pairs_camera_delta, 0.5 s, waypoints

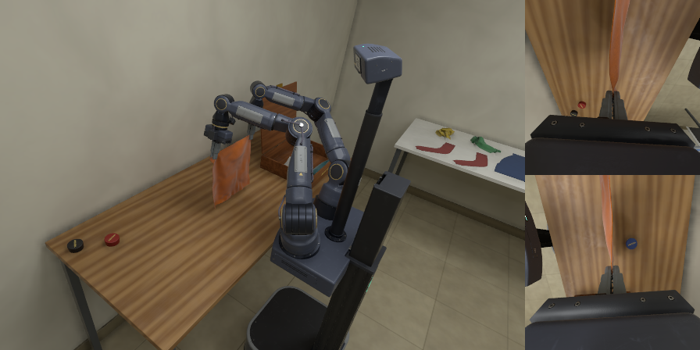R -59 -182 1504, -19 88 44, -82 -39 43, 2. L -202 -80 1320, -24 90 35, 82 38 -42, 2. Base. Camera 1006, 11 -83 -55

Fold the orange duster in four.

R: position x=-3 y=+5 z=+7 rotation rx=-0.3 ry=-0.5 rz=+0.1 grip=-2 | L: position x=-3 y=+6 z=+6 rotation rx=+0.3 ry=+0.0 rz=-0.2 grip=-2 | base forward=+0 left=+0 turn_left=+0.0
